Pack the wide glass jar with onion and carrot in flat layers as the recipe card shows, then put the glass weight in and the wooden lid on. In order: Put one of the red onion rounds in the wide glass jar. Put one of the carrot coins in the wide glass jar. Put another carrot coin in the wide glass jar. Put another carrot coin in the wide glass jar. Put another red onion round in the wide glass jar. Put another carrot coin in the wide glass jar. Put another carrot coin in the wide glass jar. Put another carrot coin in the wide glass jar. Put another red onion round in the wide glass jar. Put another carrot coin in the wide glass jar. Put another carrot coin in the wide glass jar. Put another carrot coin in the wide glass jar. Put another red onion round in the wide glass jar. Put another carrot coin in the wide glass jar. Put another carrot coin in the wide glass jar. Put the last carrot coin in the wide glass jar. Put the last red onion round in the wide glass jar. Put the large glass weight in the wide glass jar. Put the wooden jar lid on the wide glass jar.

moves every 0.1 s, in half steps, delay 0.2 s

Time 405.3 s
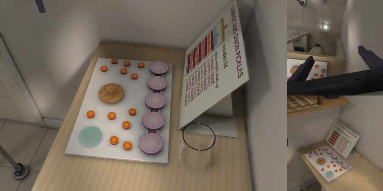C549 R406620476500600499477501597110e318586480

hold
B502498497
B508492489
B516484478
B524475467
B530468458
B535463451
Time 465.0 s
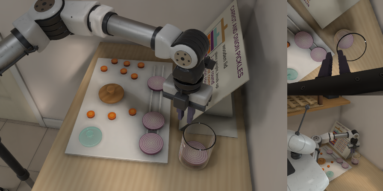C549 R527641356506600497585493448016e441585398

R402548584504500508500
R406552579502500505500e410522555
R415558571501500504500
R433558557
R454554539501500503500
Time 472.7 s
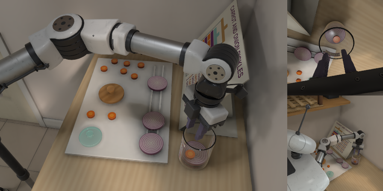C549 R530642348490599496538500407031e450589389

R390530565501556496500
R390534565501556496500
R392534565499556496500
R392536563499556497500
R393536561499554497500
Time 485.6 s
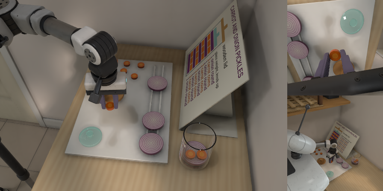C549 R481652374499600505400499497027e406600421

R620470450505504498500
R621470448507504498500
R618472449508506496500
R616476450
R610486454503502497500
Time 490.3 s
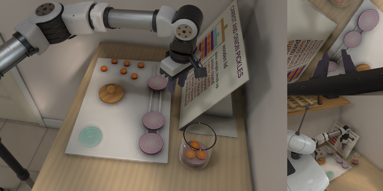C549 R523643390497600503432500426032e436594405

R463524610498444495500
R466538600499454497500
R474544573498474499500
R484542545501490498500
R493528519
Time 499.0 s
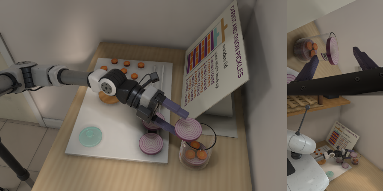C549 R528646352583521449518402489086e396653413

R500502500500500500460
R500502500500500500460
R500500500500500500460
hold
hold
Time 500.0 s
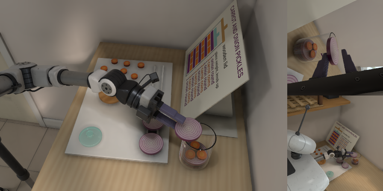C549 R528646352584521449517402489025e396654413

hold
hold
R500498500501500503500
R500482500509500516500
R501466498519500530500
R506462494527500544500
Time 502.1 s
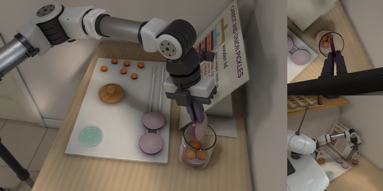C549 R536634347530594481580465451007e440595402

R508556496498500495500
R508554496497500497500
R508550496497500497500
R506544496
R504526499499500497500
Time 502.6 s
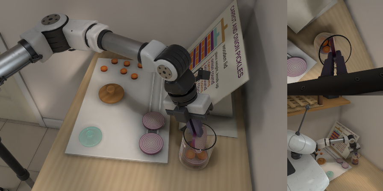C549 R538649346534592479578460452007e439604404

hold
hold
R500502500
hold
hold
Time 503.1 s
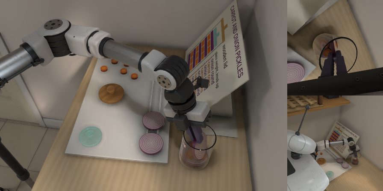C549 R539655346536591478577458452007e439608404

R500502500500500500510
R500502500500500500508
hold
hold
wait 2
R497486501501500503500
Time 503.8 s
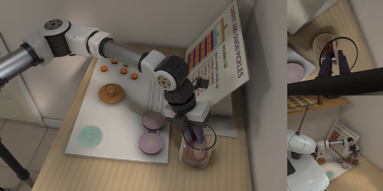C549 R539655346535591478577458452015e439608404

R492466504502498505500
R492456506511498517500
R499460502522500533500
R499460508523500536500
R485452529513500522500
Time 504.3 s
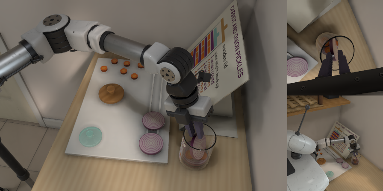C549 R537649347528595483581468451015e440603403

R464460564506500508500
R450482592504500506500
R443508605504500508500
R442518607504500508500
R440522608504500506500
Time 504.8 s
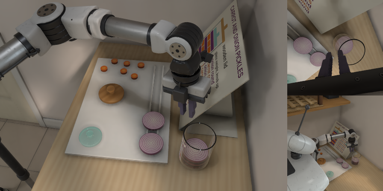C549 R530641361512599493585486449015e441593400

R439522610504500506500
R440524608504500508500
R442524609504500508500
R442524609504500506500
R442524609504500506500
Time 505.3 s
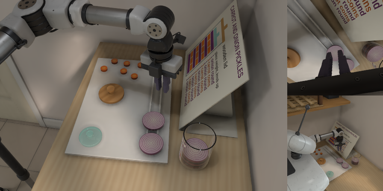C549 R513647392506600496585493448015e420596415

R441524606504500506500
R443526607504500506500
R446532602504500506500
R452542591502500505500
R462546571
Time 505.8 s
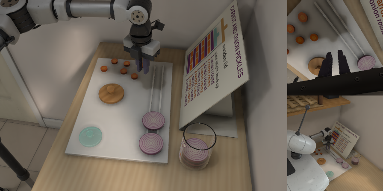C549 R497654420502600499585498448015e405599421

R474544548
R487532525
R495516509
hold
hold
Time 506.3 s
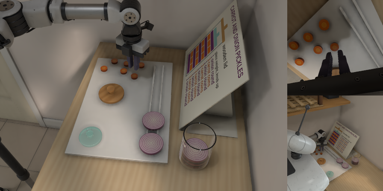C549 R491664431500600500585500448015e400603423

hold
R502510501502500501527
R501522503
R502528501
R500528500
R499526502
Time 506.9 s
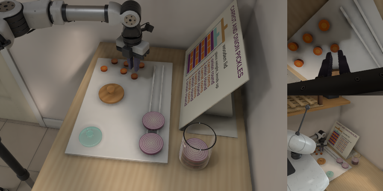C549 R491666431500600501585500448015e400605423

R501526503
R501528503
R500530500
R500520500
hold
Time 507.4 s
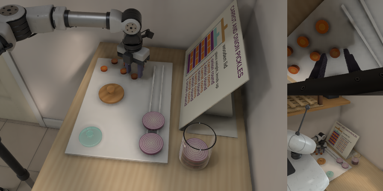C549 R492674432500600501585500448042e401608423

R500500500
hold
R500500500500500500476
hold
hold
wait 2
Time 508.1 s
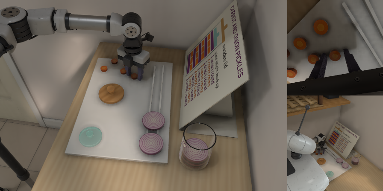C549 R491676432500600501585500448042e401609423

hold
R500494500
R500468500e500492500
R501436496
R508414473
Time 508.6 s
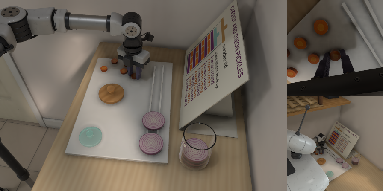C549 R492675432500600501585500448026e401608423

R520412444497502501500
R534434412497506501500
R542460390499508502500
R546474378499508502500
R546476376497508501500
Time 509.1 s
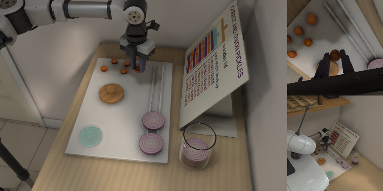C549 R497655418500600500584500446026e404600421

R546476376497508501500
R548474377497508501500
R549474375497510501500
R548474379497514501500
R549474382495520502500
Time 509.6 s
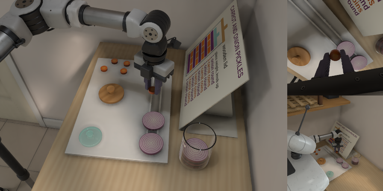C549 R511648383498600499579501439026e425594412

R550476390494526504500
R549480411494540506500
R548486432493548508500
R558494438494540506500
R568502435497524503500
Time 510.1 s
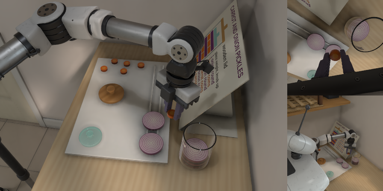C549 R522643359493600495561501421026e441593400

R563506442499512502500
R550506456
R527504478
hold
hold
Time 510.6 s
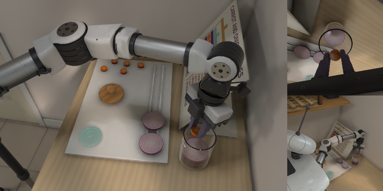C549 R537643344488599494547501412026e458595379

hold
R498530499
R497562497
R494582498
R494580498499500497500
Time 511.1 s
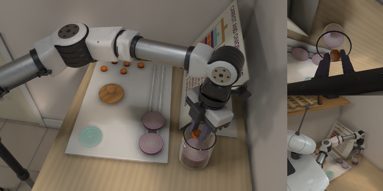C549 R536650344489599495548501412026e458598381

R494572498
R495560496
R497536497
hold
hold
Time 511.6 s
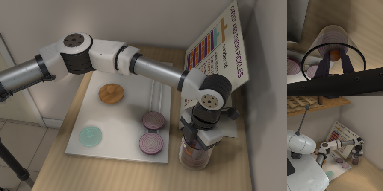C549 R535666343490599494548500412026e457605383

R500502500499500502510
R500502500499498502505
hold
R500502500500500500500
hold
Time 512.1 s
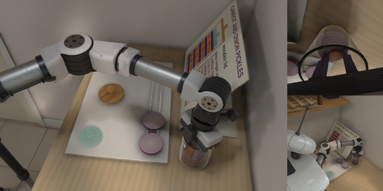C549 R535667343489599494548500413036e457606383

R500500500
R502494501
R503466503
R505434504
R507406505
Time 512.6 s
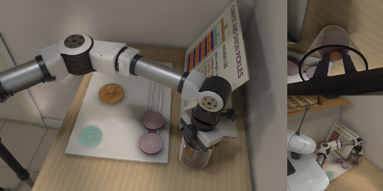C549 R535664344489599494548500412031e457605383

R506398508
R486414538e484462515
R460440569503500499500e460474553
R441474600503500497500e435488585
R434500612501500496500
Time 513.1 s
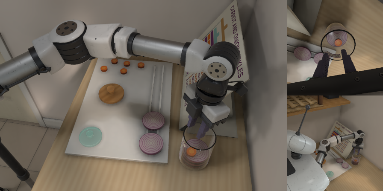C549 R533642351490599495548500412031e454594386

R431518615501500496500
R431522615503500497500
R431522615
R430522617503500499500
R431522615501500496500
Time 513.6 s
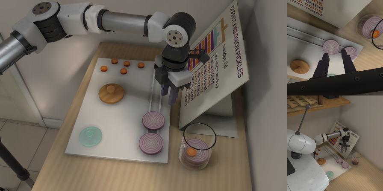C549 R517644378494600496548500412031e436595405

R433522616501500496500
R433522616503500497500
R433524616503500497500
R431522615503500497500
R432522614503500497500
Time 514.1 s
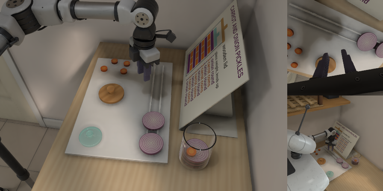C549 R497651412498600498548500412031e408598420

R439532606
R447542594501500498500
R461548567
R474544542
R489528517
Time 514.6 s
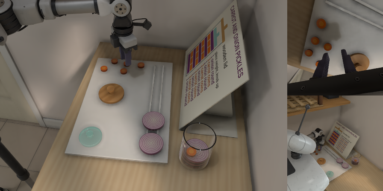C549 R483659435500600499548499412031e393602424

hold
hold
R500500500
R500502500502500501511
R499516502
R502532501
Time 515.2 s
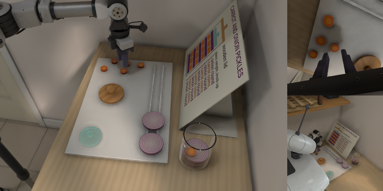C549 R481664439500600500548500412031e390605424

R500540500
R500540500
R499536502501500498500
R502532501e497524501
R500520500
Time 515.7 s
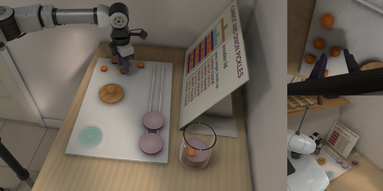C549 R481673439500600500548500412042e390610425

hold
hold
R500500500500500500476
hold
hold
hold
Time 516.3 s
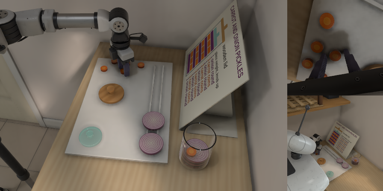C549 R481675439500600500548500412041e390612425

hold
hold
R500494500
R500470500
R501440496
R511418481500506500500
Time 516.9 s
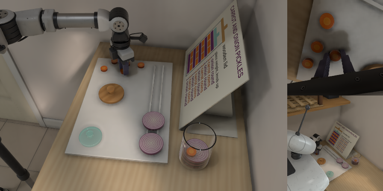C549 R481675439500600500548500412027e390612425

R524414458500516500500
R545434429501528498500
R558460408501534496500
R565476396501538496500
R568478395501540496500
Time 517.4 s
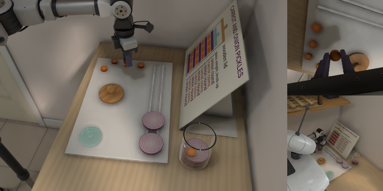C549 R489655426502600501532500405027e397602423

R568478395499540496500
R568480395499540496500
R568480395500540494500
R568478395500540494500
R566478394499538496500
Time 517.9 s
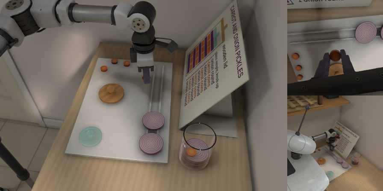C549 R505650401505600500500500400027e411600419

R566478394498538495500
R568478395498540495500
R567478397498540495500
R564480398499534496500
R561486401499528496500
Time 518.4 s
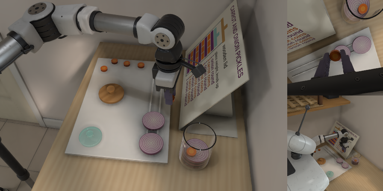C549 R523645373509600496465500406027e431598409

R559496406499518497500
R554504415499510497500
R544506431
R533504450
R518502474
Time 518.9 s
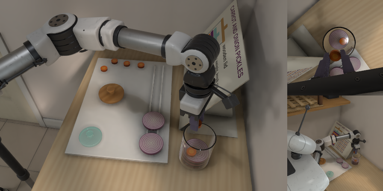C549 R539643348510599494448500415027e451597390

hold
hold
hold
R503530499
R506560496
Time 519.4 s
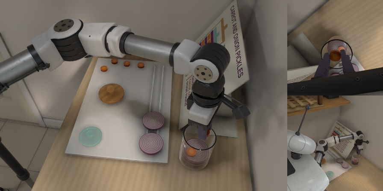C549 R541644344511599494448500415027e453597387

R508580494
R508578494
R506572496
R505558498
R504534499
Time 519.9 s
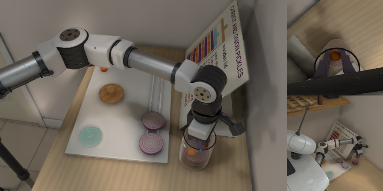C549 R543660343510599494448500415027e455604387

hold
hold
R500502500500500500510
R500502500500500500505e503510499
hold
hold
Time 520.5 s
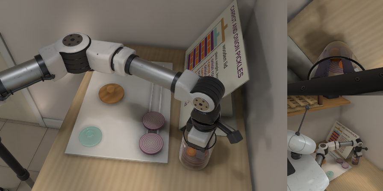C549 R543666343510599494448500415027e455608387

R500494500
R496466501
R490434503
R489408507
R486400514500502500500
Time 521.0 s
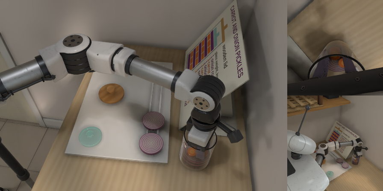C549 R543662343510599494448500415032e455606388

R476416542499510502500
R464442576501520503500
R456474605503528503500
R450500620505534504500
R448516626504536506500
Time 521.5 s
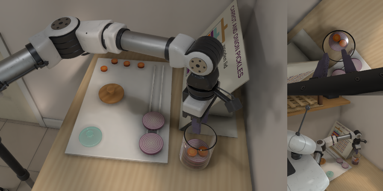C549 R538642352510599493442500419032e449597392

R446520627504536506500
R446522627503536503500
R448522628503536503500
R448522626505536504500
R448522626506536502500
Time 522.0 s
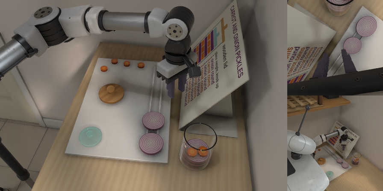C549 R524645384505600494419500441032e433600408

R448522626506536502500
R450522629506534502500
R450522627506534502500
R451524625506534502500
R454532617506532500500
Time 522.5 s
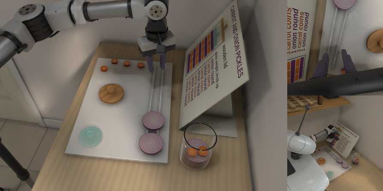C549 R510651417501600496405500470032e419602416

R458542604504524499500
R469548576504514501500
R481544546
R493528521
hold
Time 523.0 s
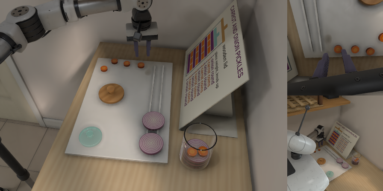C549 R499660445500600499400500493032e411607420

hold
hold
R501516498500500500510
R499532497
R499542497
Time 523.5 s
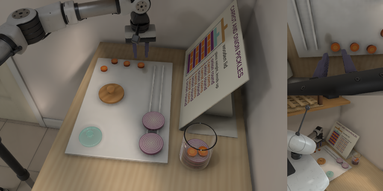C549 R498665448500600500400500494032e411609420

R499540497
R499538497
R500534500
R500520500
hold
